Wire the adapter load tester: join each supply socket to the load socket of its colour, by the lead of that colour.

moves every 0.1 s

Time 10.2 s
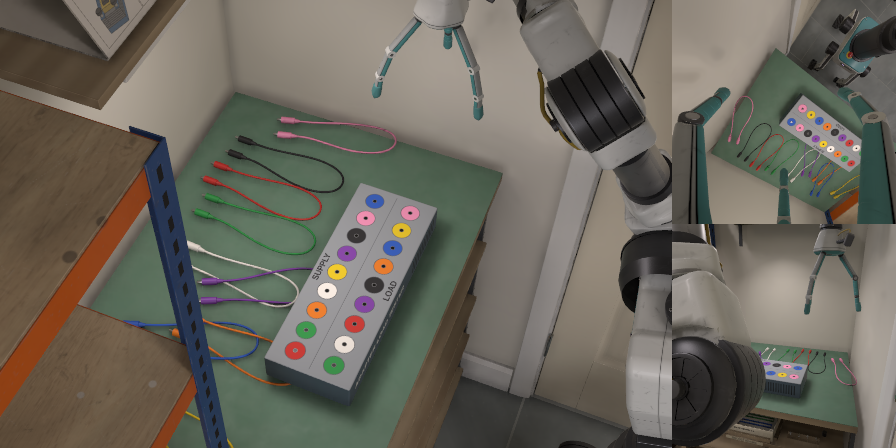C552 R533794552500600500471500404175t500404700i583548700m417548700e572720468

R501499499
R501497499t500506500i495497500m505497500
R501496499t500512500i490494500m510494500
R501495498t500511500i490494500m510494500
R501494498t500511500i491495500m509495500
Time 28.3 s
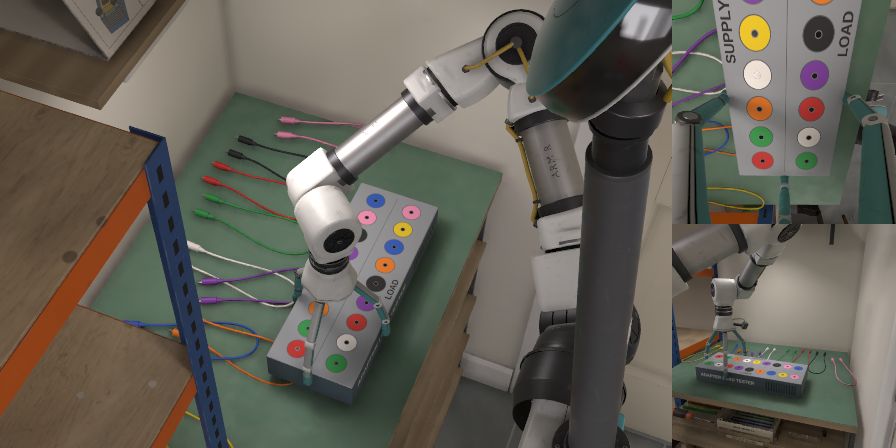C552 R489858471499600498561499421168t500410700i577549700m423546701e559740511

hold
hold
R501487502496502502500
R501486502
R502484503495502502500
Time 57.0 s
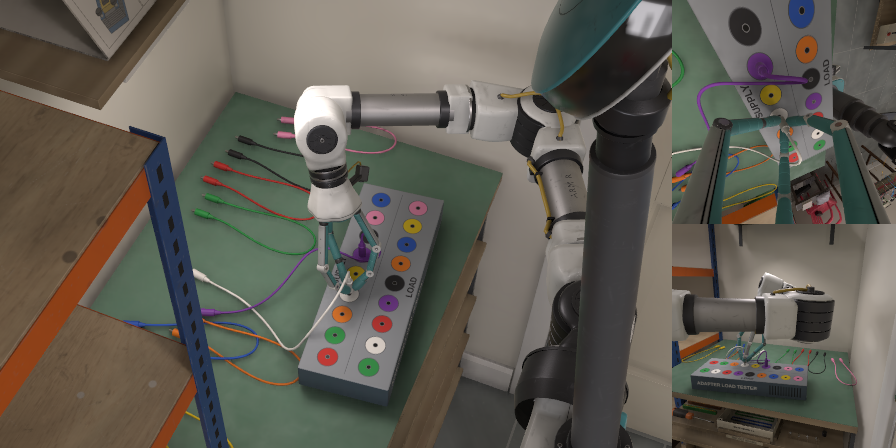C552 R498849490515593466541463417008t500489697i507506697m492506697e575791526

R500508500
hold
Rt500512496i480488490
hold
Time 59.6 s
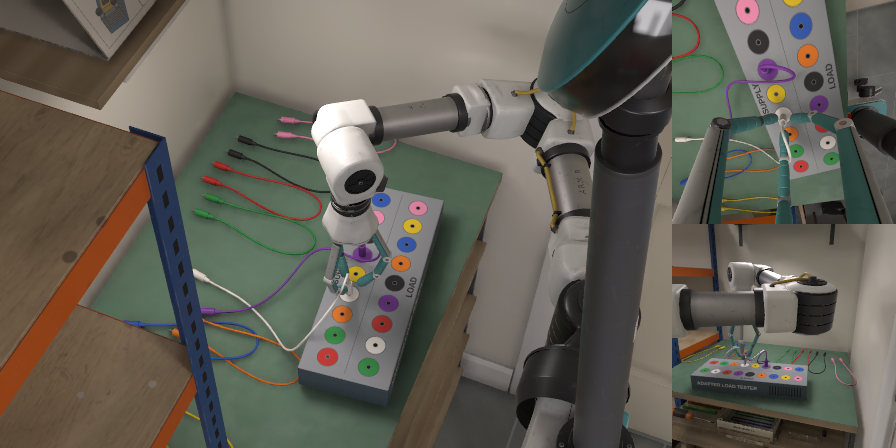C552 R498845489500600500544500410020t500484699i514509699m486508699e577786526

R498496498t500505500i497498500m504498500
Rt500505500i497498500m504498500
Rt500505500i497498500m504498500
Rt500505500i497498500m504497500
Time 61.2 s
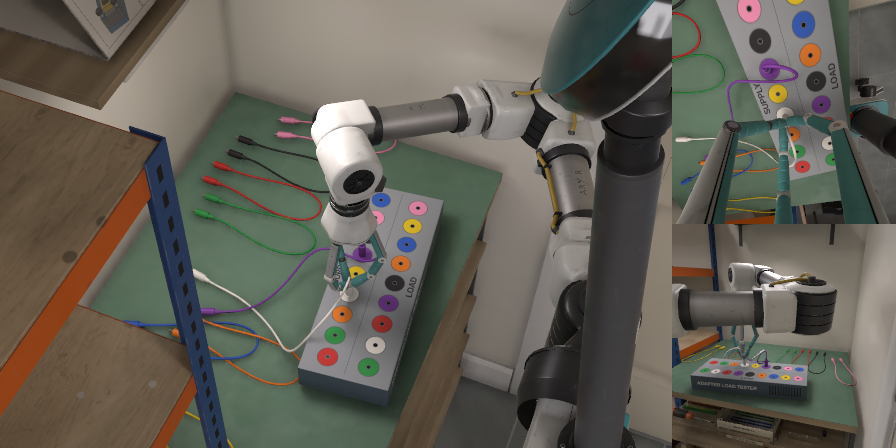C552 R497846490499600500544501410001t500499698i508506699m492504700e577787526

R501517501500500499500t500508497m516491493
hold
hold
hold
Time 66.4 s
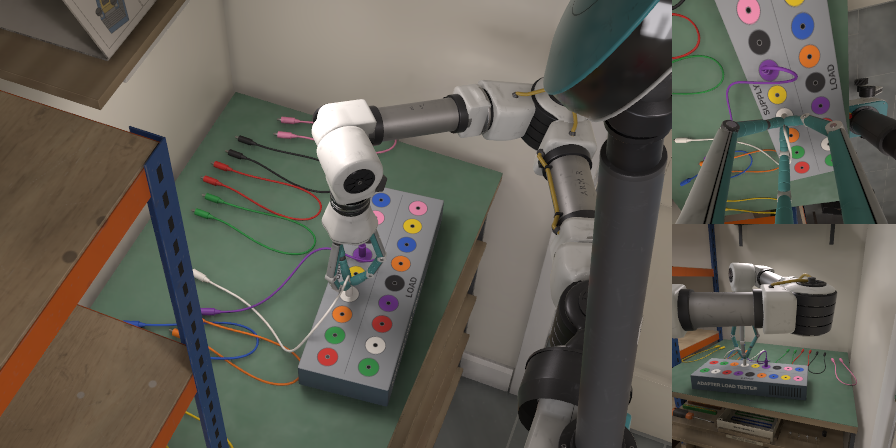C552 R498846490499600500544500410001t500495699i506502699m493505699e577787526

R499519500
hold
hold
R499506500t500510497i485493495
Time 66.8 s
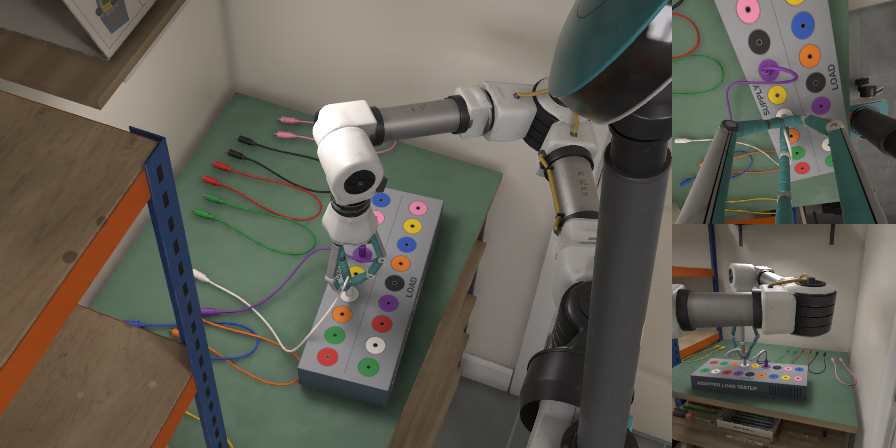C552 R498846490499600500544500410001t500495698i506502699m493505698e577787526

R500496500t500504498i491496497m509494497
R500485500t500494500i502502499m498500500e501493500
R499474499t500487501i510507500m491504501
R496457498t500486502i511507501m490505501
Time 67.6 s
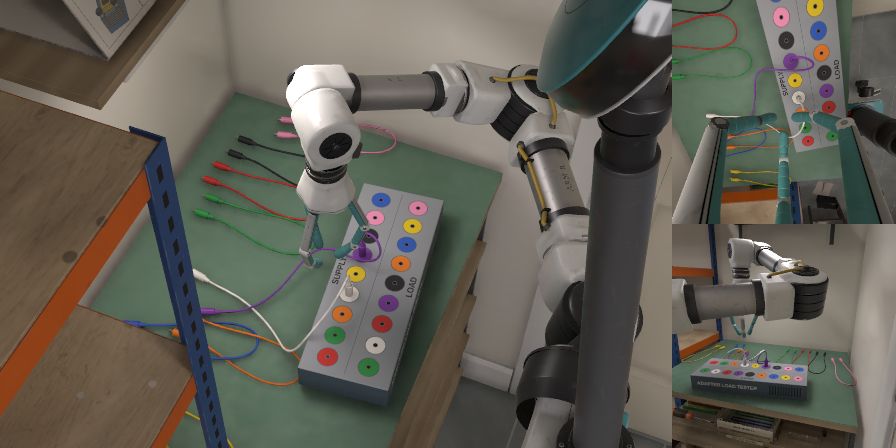C552 R485825489497600501552503414027t500481700i517510699m483510699e565781525

R426496492505477506500e445493488
R429517492507475507500m501500500e453501488
R435534493508474508500e464508490
R445551494508475508500
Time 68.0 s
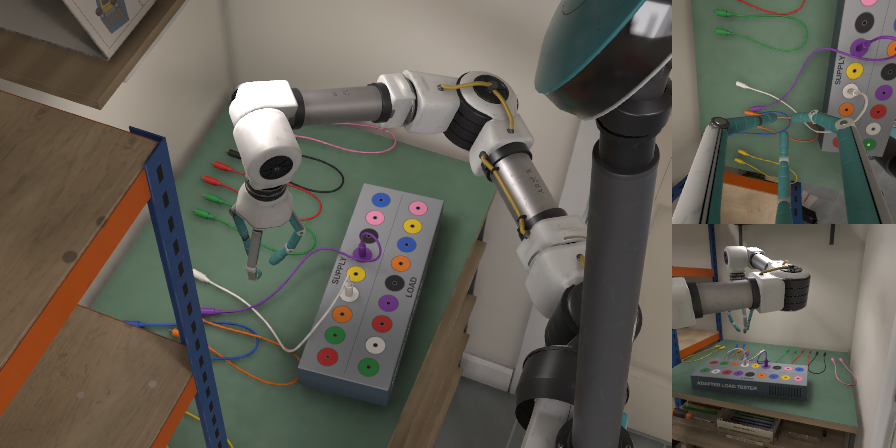C552 R463829487490599506571511431026t500481700i517510699m483510699e547779521

R453560495508476507500
R462561496506481506500
R468555496505486505500
R476544497503492503500
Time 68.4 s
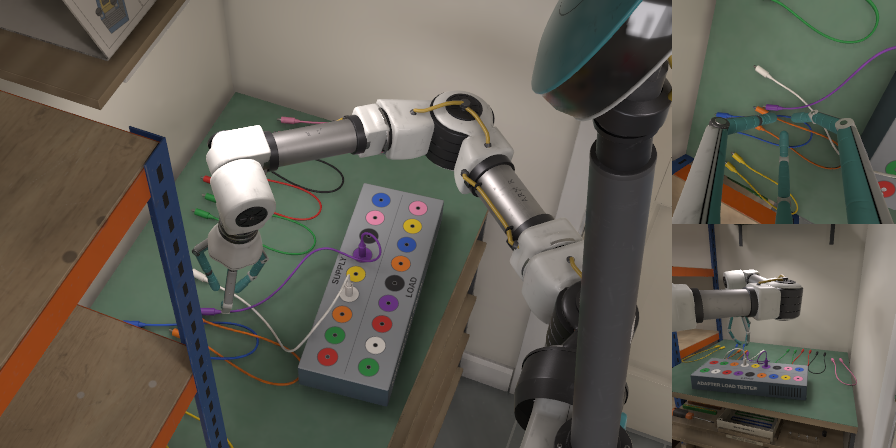C552 R447849487482598510585521451026t500481700i516510699m484510699e540787518

R482532497
R490518498
hold
hold
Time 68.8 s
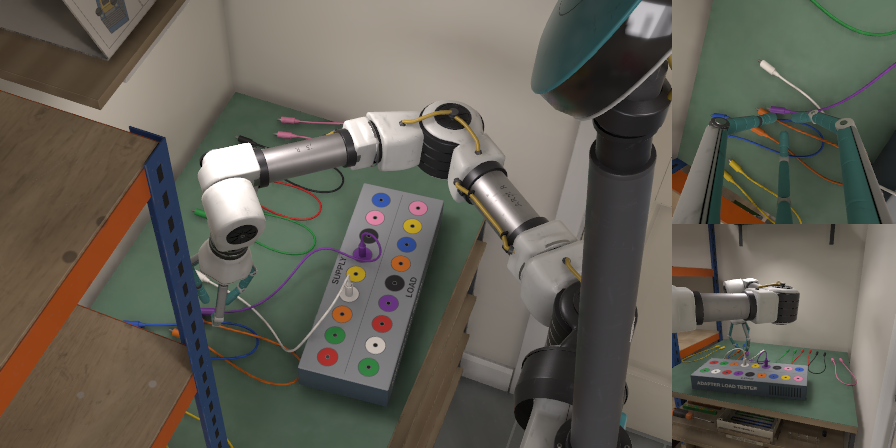C552 R442858486480597511586522455026t500481700i516510699m484510699e536791517

hold
hold
R499499502500493500500
R498499504500484500500
R497499507500475500500
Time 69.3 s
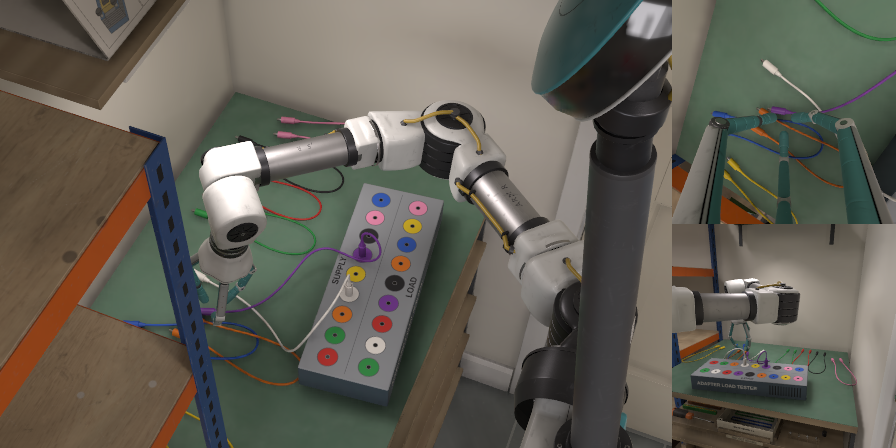C552 R441858487479597509589522461026t500481700i516510699m484510699e537791517

R497499507500471500500
R497498506500474501500
R497498506500480501500
R498499503500488501500
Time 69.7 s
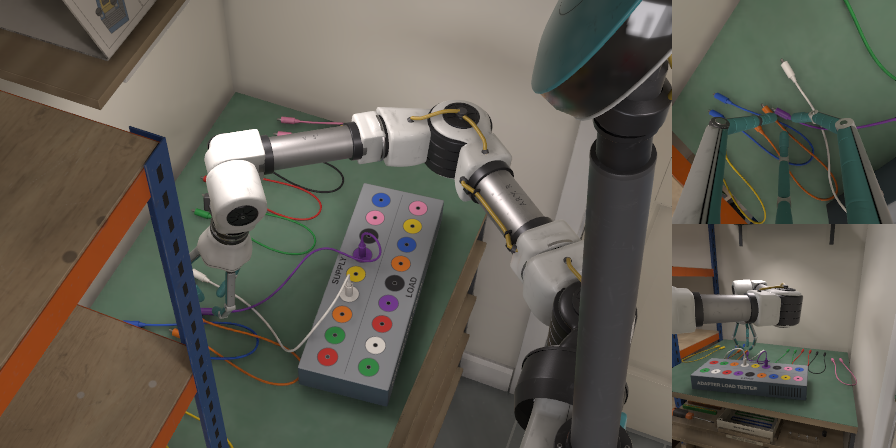C552 R440858489477597502597523490026t500481700i516510699m484510699e540792518

hold
hold
hold
R504500502503498507500
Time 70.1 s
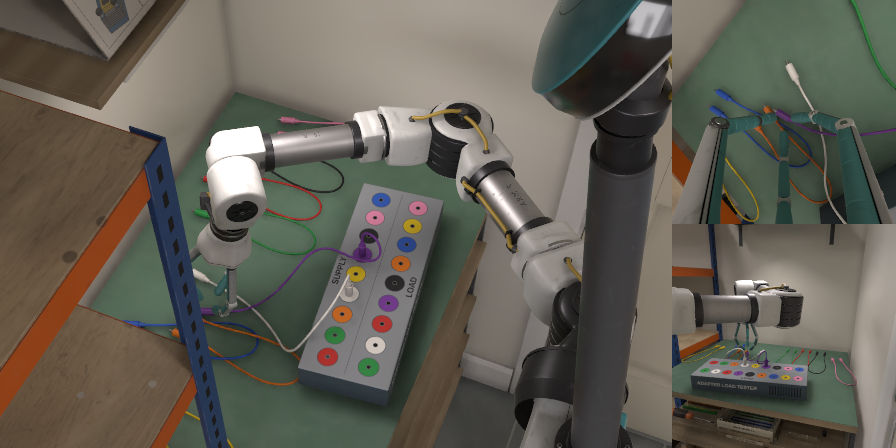C552 R440858489477597501597523495026t500481700i516510699m484510699e540793518

R507502506505495513500
R509507507507494517500e542504514
R508511505507494518500
R507516500508495519500
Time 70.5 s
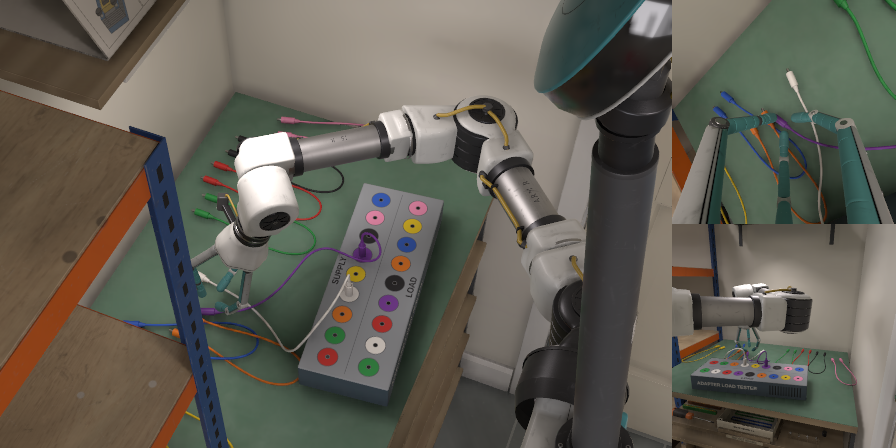C552 R441860492460592506592540503026t500481700i516510699m484510699e552794522

R507517497509496520500
R506513495507498517500
R504510494504499511500
R501507495m499501500
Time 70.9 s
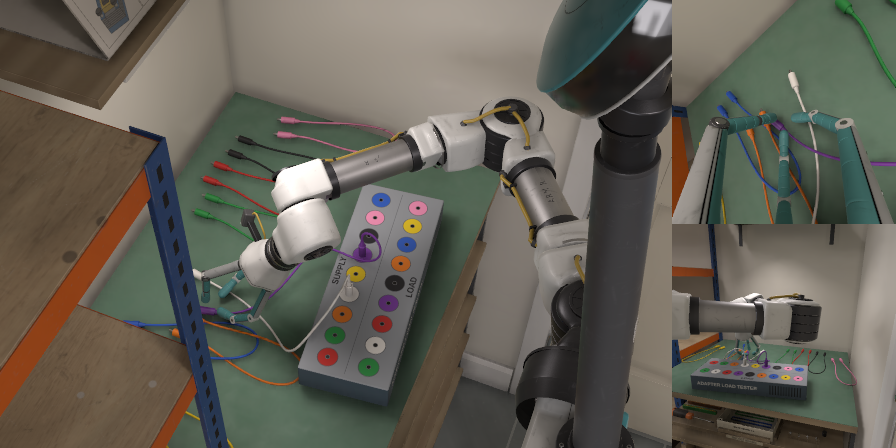C552 R442864492442581512582557510024t500481700i516510699m486508699e562797524

R499506494499500501500
R497504493496500500500m495503502
R495504492492500498500m492503503
R492503496489501488500m490505504
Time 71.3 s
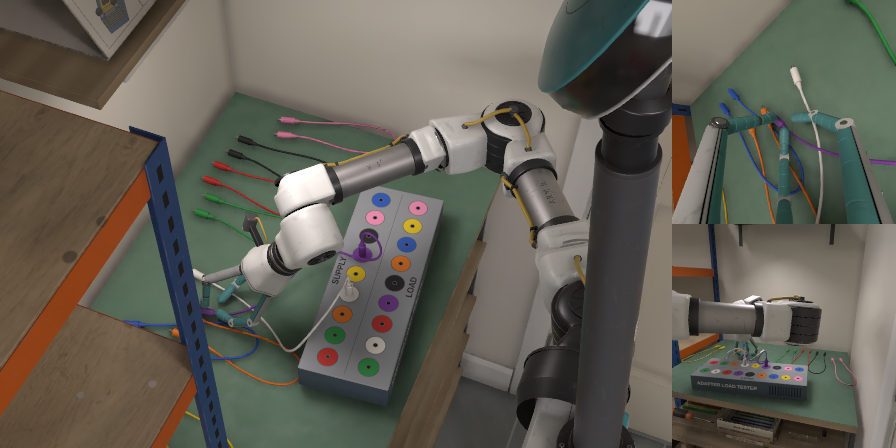C552 R441866490441581508581558508020t500481700i516510699m491506696e562798524

R490502500488501478500m488506505
R488500502492501470500m491505504
R490501500496500470500i501501501m492505504
R491501498499500479500m492505503
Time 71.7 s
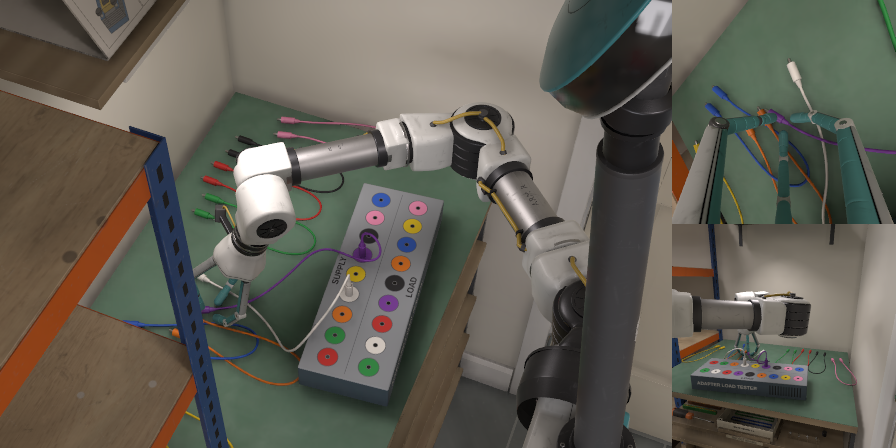C552 R439866490467594500594533502025t500481699i516509699m483509700e546796520

R494503497
R497505498500500497500
R500506499500500500500t500498501m499501500
R501506499500500502500m501500500
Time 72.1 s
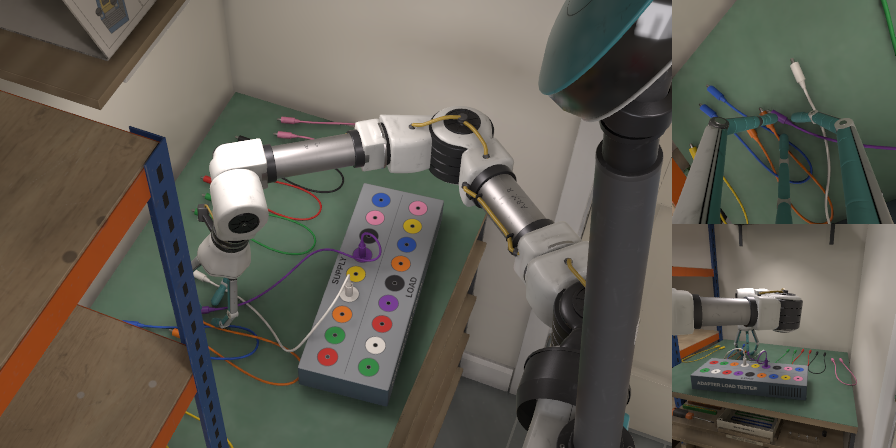C552 R438866490474597500597526502029t500482699i517510700m478513701e541796518

R501507499500500503500t500500501i497498500m504498499
R500507499500500506500i496498499m506497498
R499507500500500508500t500505499i491495497m511494496
R498506499500500510500t500509498i487493495m514491495
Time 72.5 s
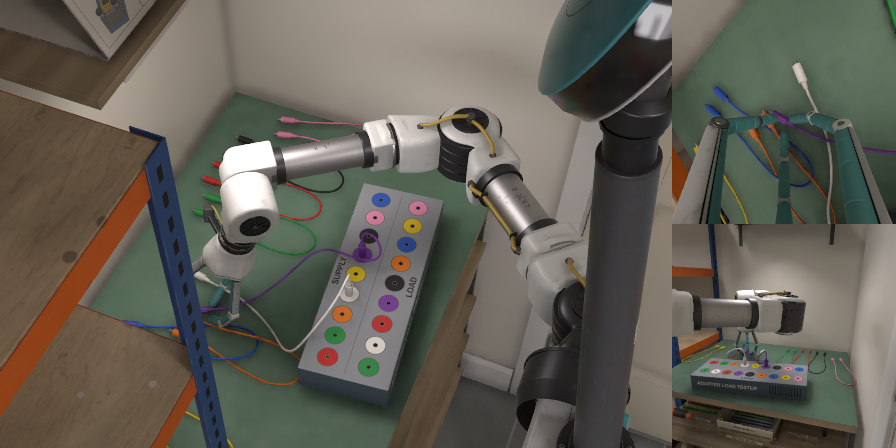C552 R437866490466594500594534502019t500483698i512507699m485509698e545797520

R498506499500500511500i490494496
R499505499499500511500t500503500i496496499m501499500
R500504499499500510500
R500500499500500507500
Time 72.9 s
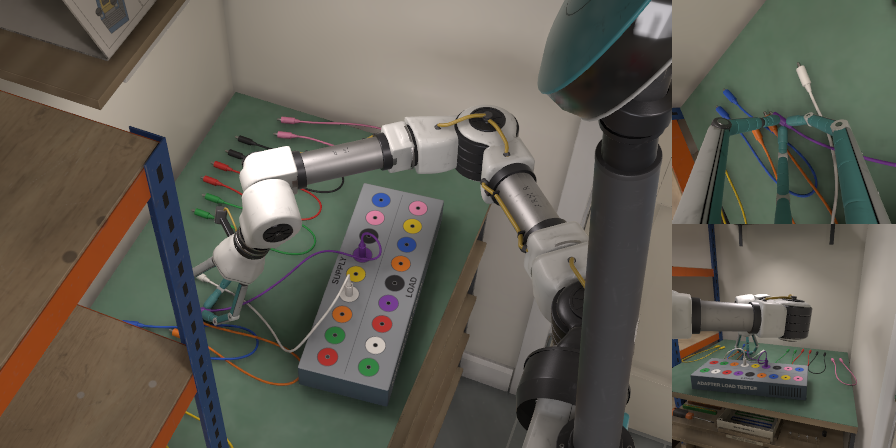C552 R436867490454589499589546501010t500486698i508505697m491503696e552799522

R500494498500500504500e509497503
R500484498500500502500t500505499i496498499m503500500
R500475498i495498499m503499500
R501478499t500504499i495498498m504498499
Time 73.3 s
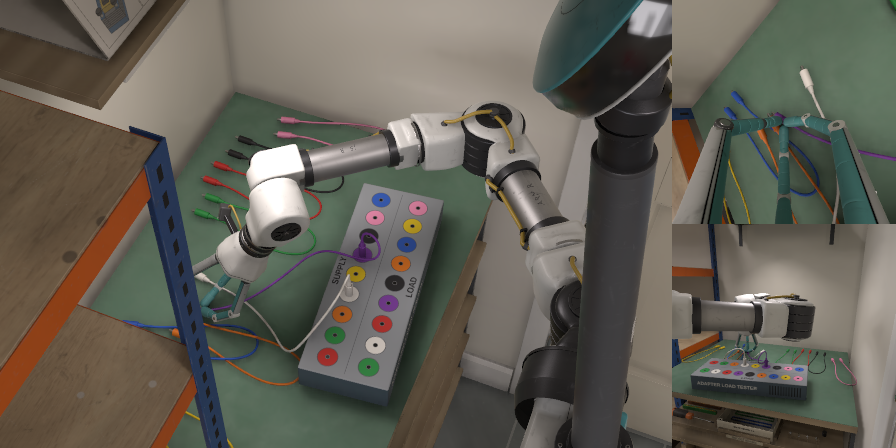C552 R435864490450587499587550501004t500490697i505503697m493504697e554797523

Rt500505499i494497498m505497498
Rt500499503i502501503m499501503
Rt500499502i502501503
Rt500501501i500500502m500500502
Rt500504500i497498500m504498500
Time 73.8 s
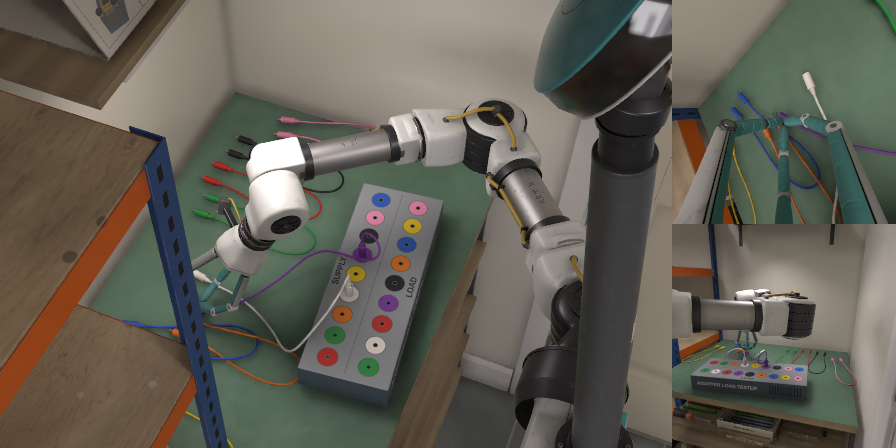C552 R435860490450587499587550501002t500492699i505503699m493504699e554796523

R501497499500500495500t500495500i506503500m496502500
R504493499501500481500t500489500i511506500m490506500
R505489498501500471500t500489500i511506500
R504490497501500475500i506504500
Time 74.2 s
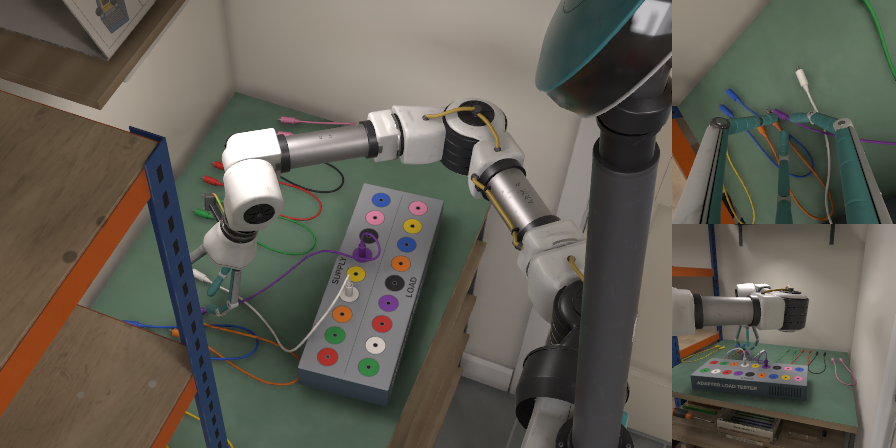C552 R438859490470595500595530501024t500481699i516509699m484509699e546793520

R503493497500500486500
hold
hold
hold
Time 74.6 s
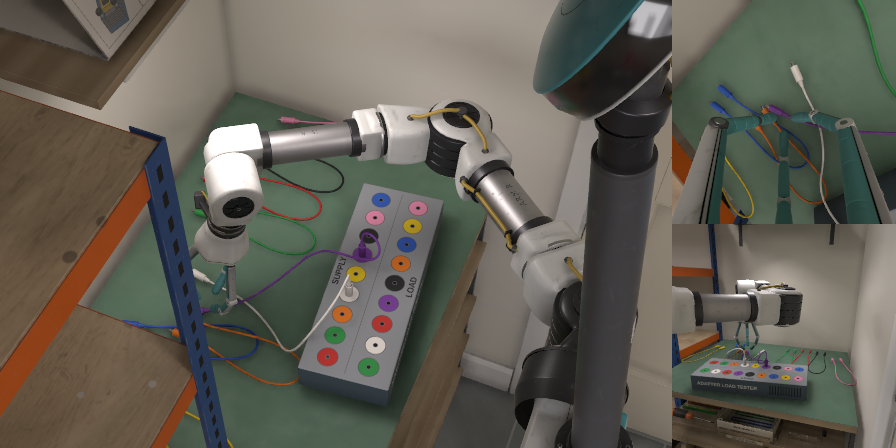C552 R439858490477597499597523501026t500481699i517510699m483509700e540792518

hold
hold
R498500502502496508500
R496502506504492515500
R496507508506490518500
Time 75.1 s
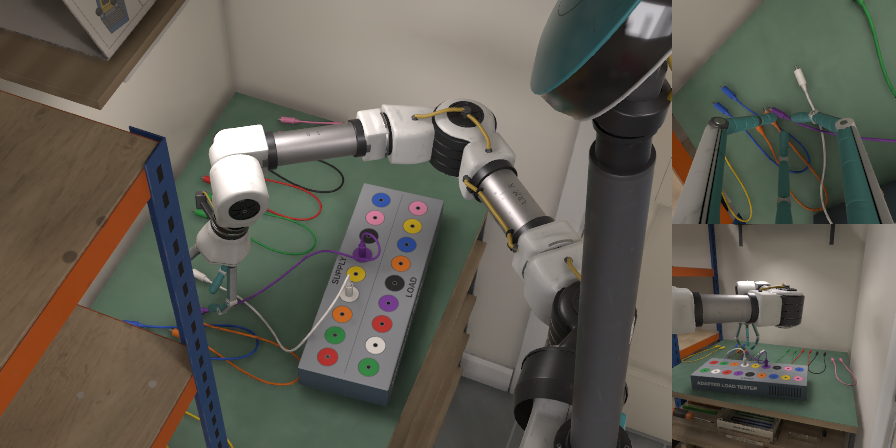C552 R437858491470596500595530506026t500481699i517510699m483509700e543793520

R497512506506491518500
R500516502507493519500
R505518499507496521500
R507514496505498518500
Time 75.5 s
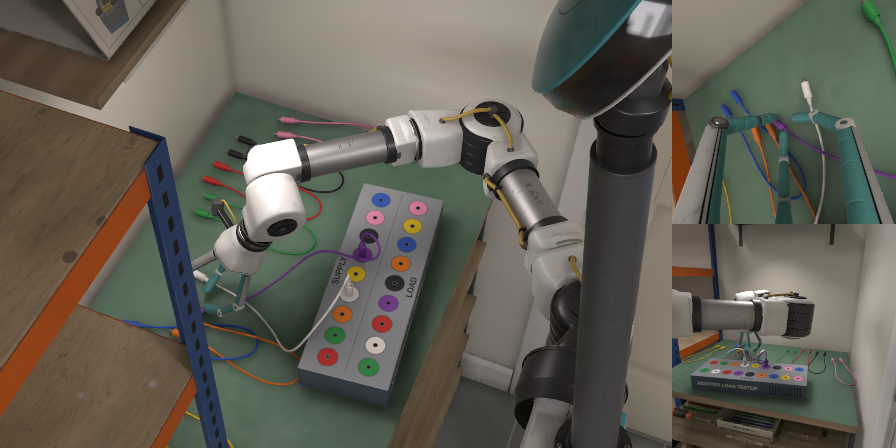C552 R436863493449586504585549517026t500481699i517510699m483509700e555797523

R505510494502498511500
R501507494
R499506494499500501500m497502501
R497505493496500500500m495503502
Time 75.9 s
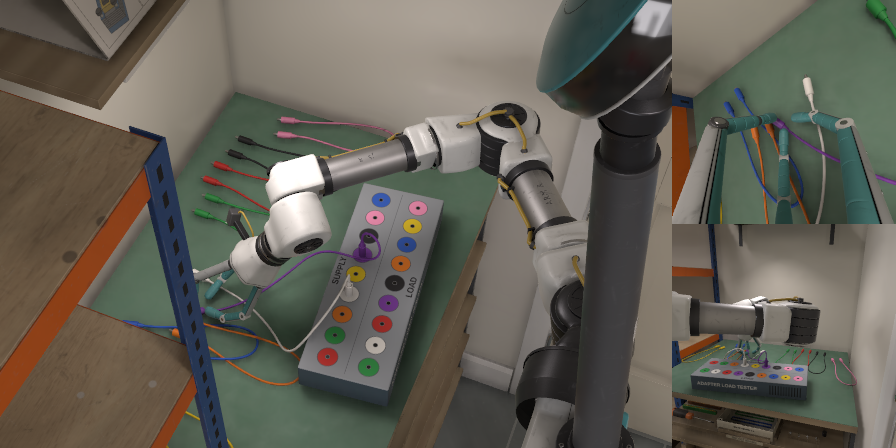C552 R436865491441580505579558519022t500481699i517510699m489507697e560799524

R495504492493500497500m492504503
R492502496491501487500m497502501
R491501499491502477500m496503502e457494490
R489500500495501470500
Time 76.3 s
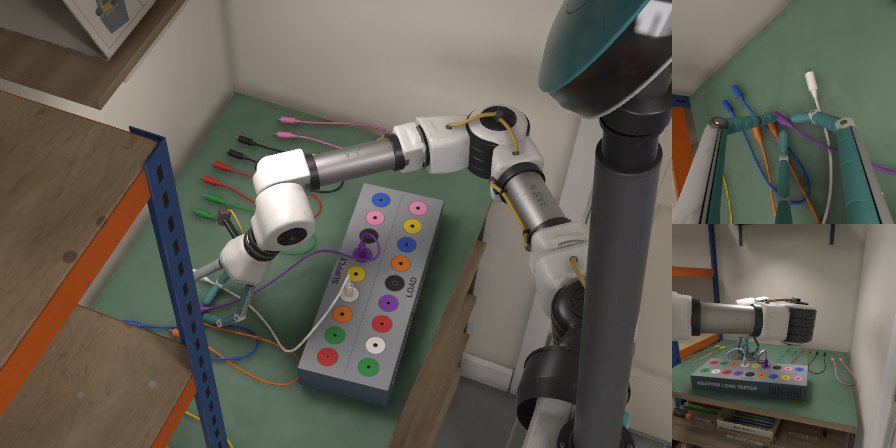C552 R435867490451587498586549513024t500481699i516509699m486508698e554799522

R490500499499501469500m495504503
R491501497501500478500
R493502497501500489500m495504502
R497503498500500498500
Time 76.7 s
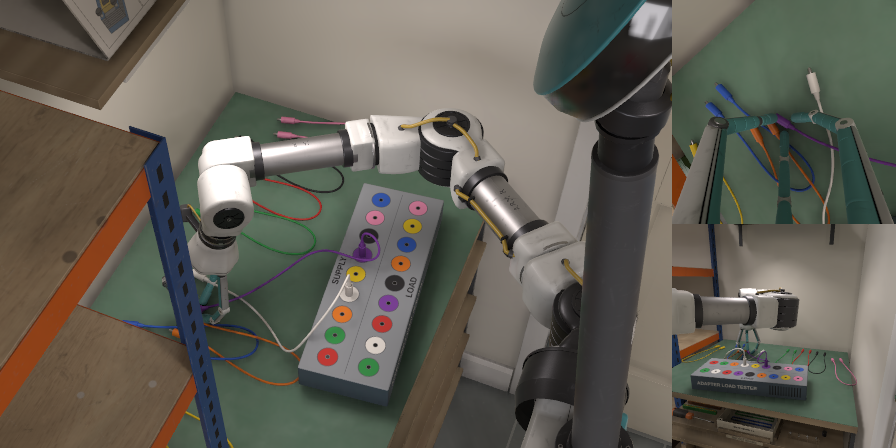C552 R433866490476597497596525512025t500482698i517510699m484510700e536795516

R499504498500500501500t500498501m496502501
R501504498500500503500
R501505498500500504500t500498501i498499500m500498501
R500505499499500506500t500501500i497498499m502497499
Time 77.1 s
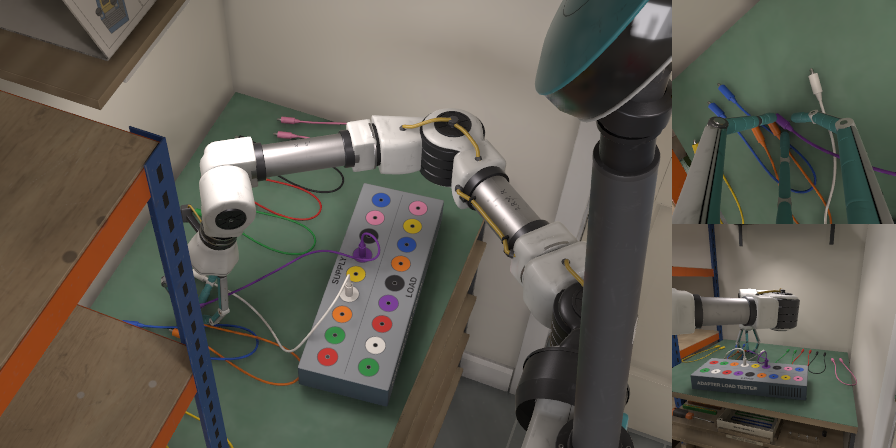C552 R432866490472596497595528512026t500480699i516509699m483511699e538796517

R498505499499500509500t500506498i492495497m508494497
R497504499499500511500
R499503498499500512500t500504499m505497499
R500502498499500511500
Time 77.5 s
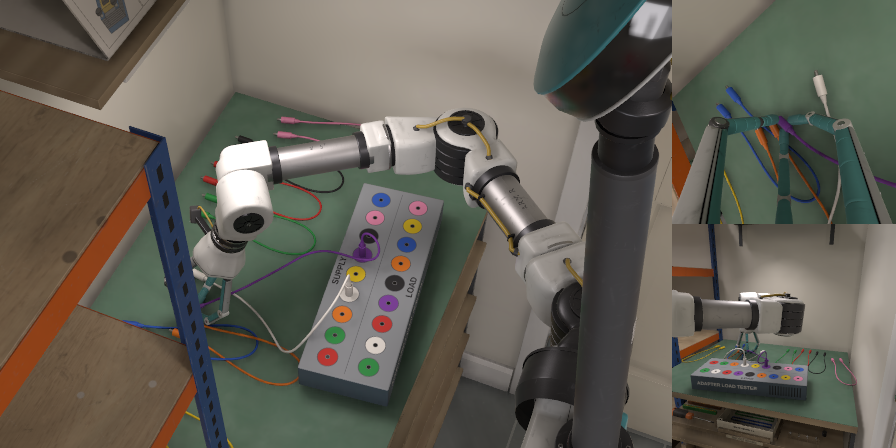C552 R431867490461592495591539512014t500485697i511506697m490506697e544798520

R499501498498500510500i497498499
R499498499499500508500t500504500i494496499m505498499
R500493499499500505500t500506499i493496498m506497498
R501483499500500503500t500507498i491495498m508496497
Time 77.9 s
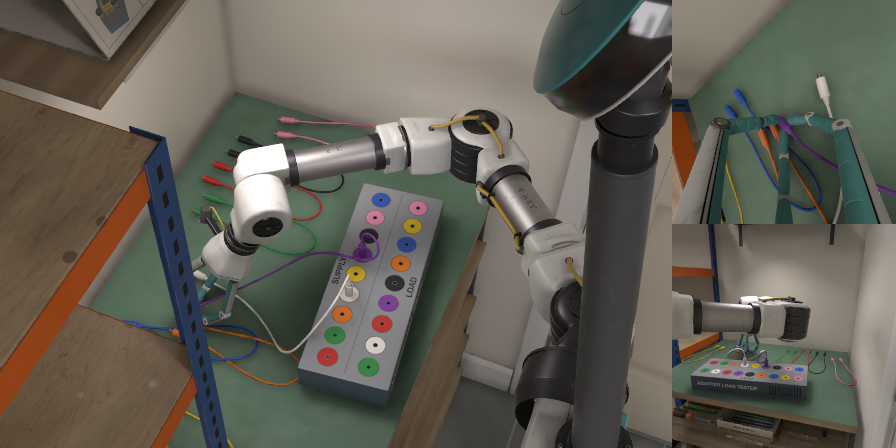C552 R430867490452587494587549511011t500486698i510506697m491505697e550799521

R501475498t500508498i490494497m510495497
R501478498
R501487498i490494496
hold
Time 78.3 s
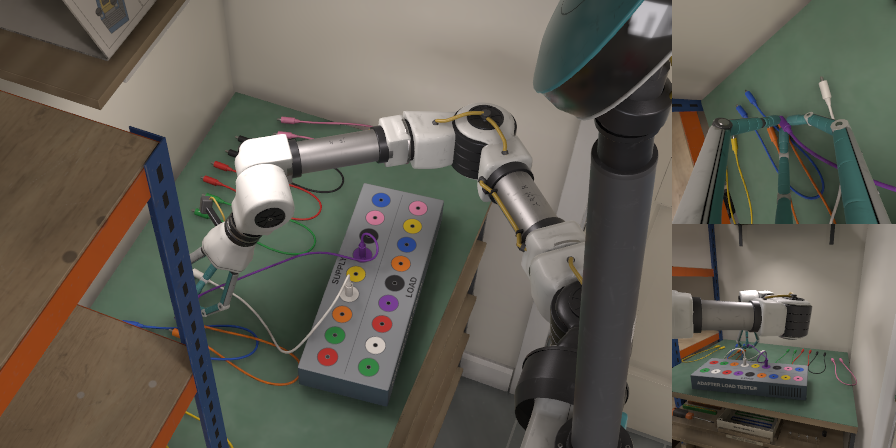C552 R430860489451587494586550511010t500487698i509506698m491505698e550797522

R500498499
Rt500506498m510496496
R502497499t500508497i487493495m513494495
R509490498t500515495i479489491m520490491
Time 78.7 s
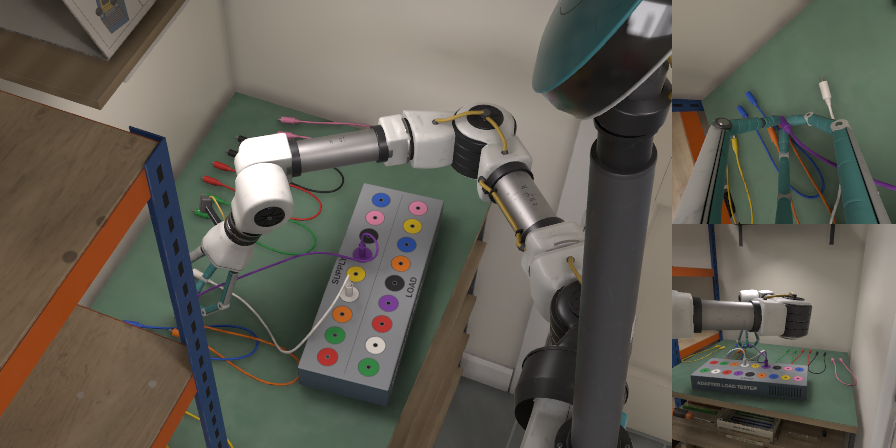C552 R430860489451587494586550511009t500488698i509505698m492505697e550797522

R519480498499501499500t500515494i478488490m521489490
R532466497497503497500m521489490
R541455496494507493500
R546448497490512487500t500514495e519477505
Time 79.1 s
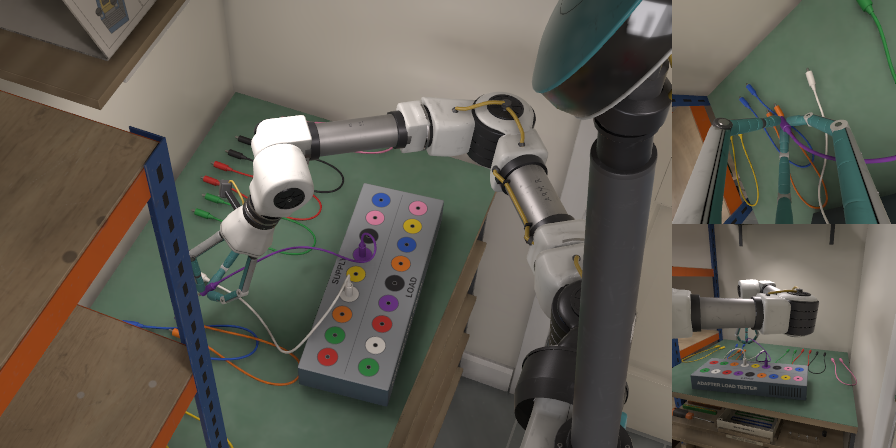C552 R441848489454589493589546505008t500489697i508506698m492505697e557793524

R548447497487517482500
R549448497485521477500
R551452496485524474500
R555459496486527472500
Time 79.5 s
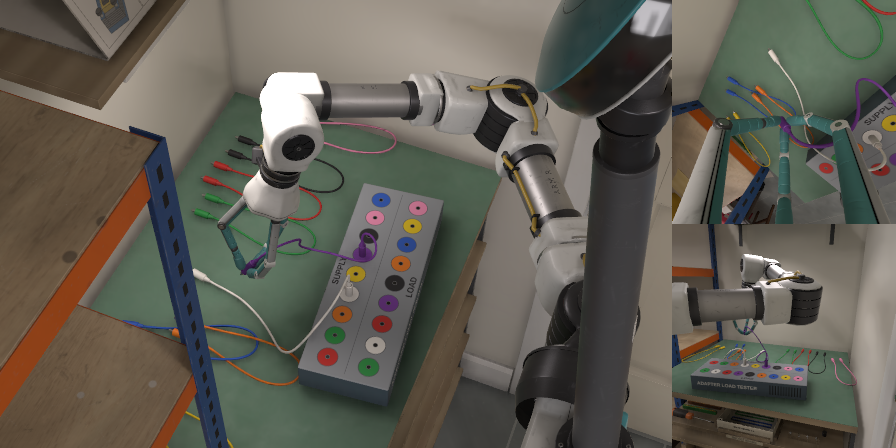C552 R460832488476596485595520475008t500489697i508506698m492505697e560785524

R560469496487528471500
R564480496489528470500
R567490496491528470500
R568496496494526470500e520499503
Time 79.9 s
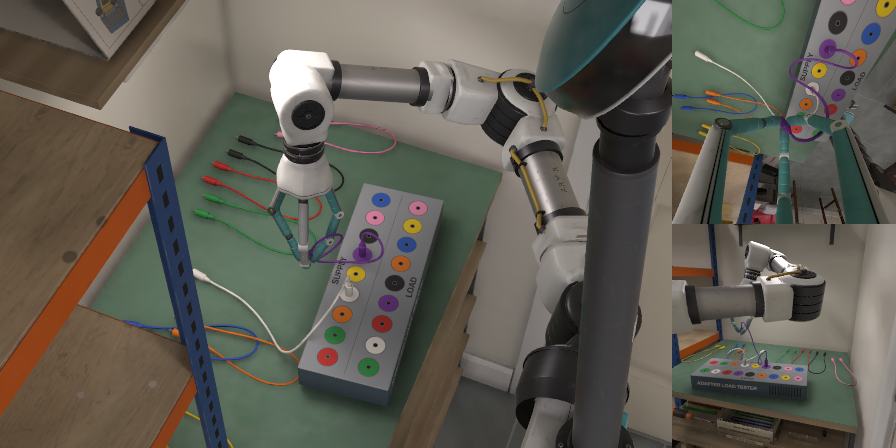C552 R484826486503597476581484444008t500489697i508506698m492505697e563782525

R568501496496524471500e524500503
R567508495498520475500t500516494i479487490m520488490
R563517495499516480500
R549530496499510487500
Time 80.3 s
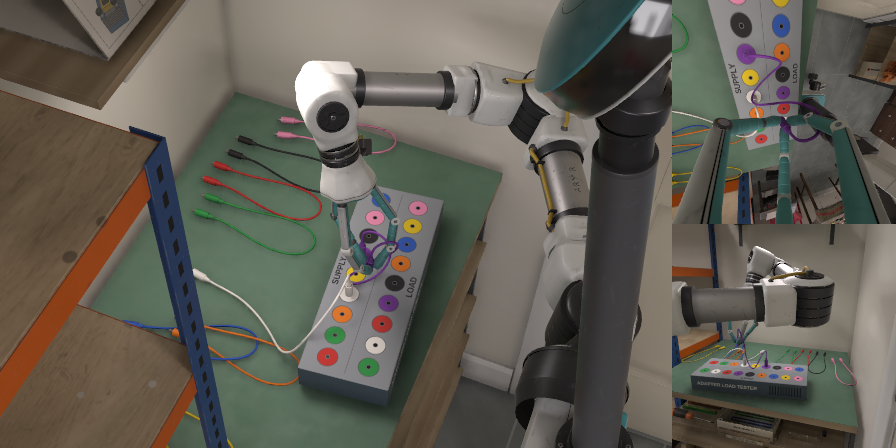C552 R508829485523593471559463428008t500489697i508506698m492505697e573783526

R532539497
R516539498
R507531498
R502518498
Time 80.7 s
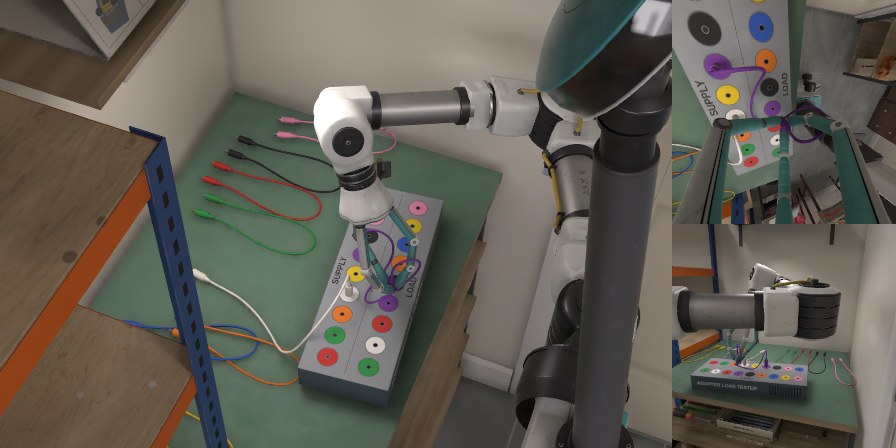C552 R514842485526592469556460427008t500489697i508506698m492505697e581787526

hold
hold
hold
hold
R499506499502500500500
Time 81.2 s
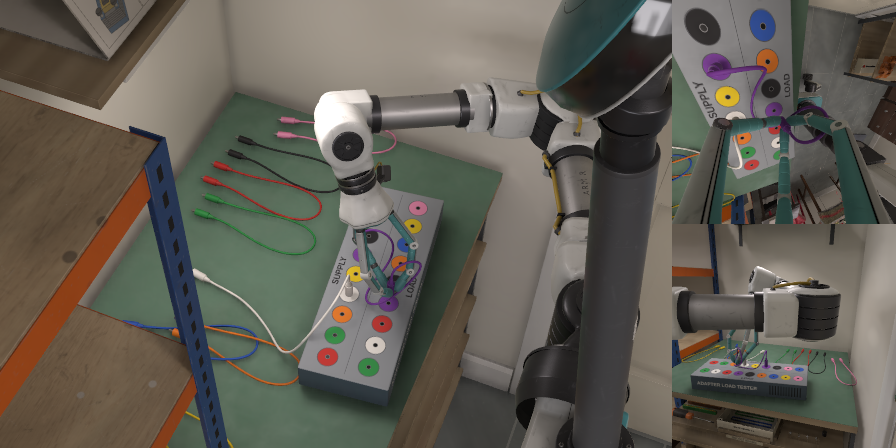C552 R514843484526592470556460427008t500489697i508506698m492505697e581788526

R498513500503500499500
R498517499
R499515499
R500513499
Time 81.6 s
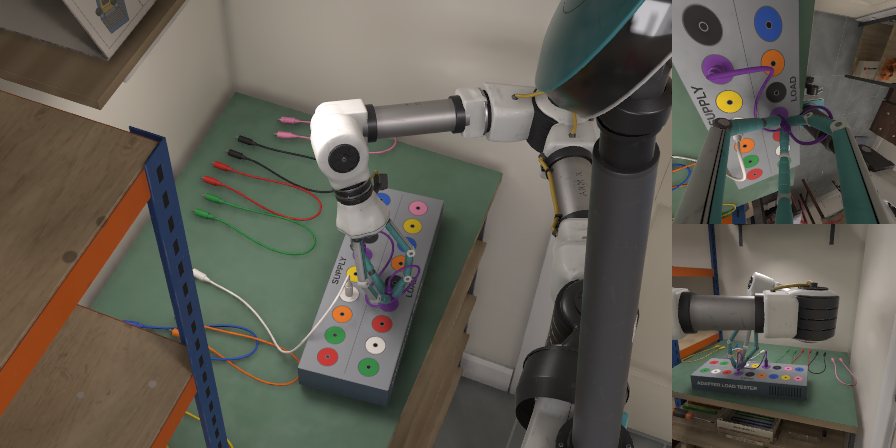C552 R513849485527592472555461426008t500489697i508506698m492505697e580789526

R500511500
R500507500
hold
hold
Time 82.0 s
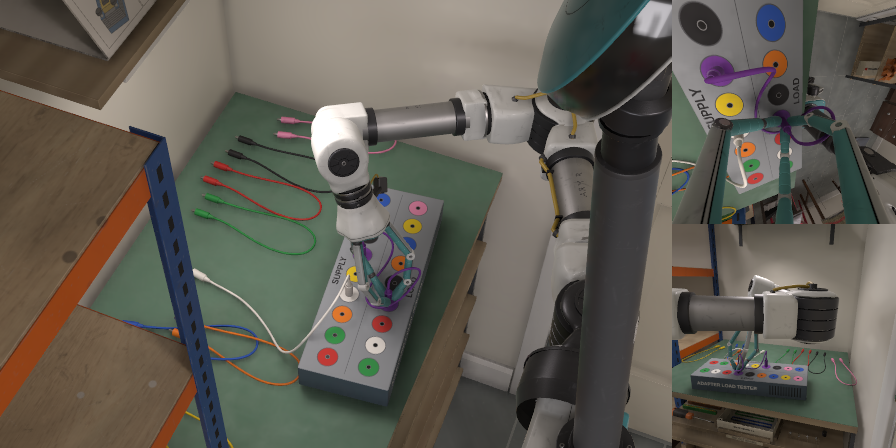C552 R513851485527592472555461426007t500490697i508506697m493506697e580790526

hold
R500501499t500510497i485490494m514490495
R500499499t500508498i487491495m511492496
R501499498502500502500t500505499i492494497m506494498
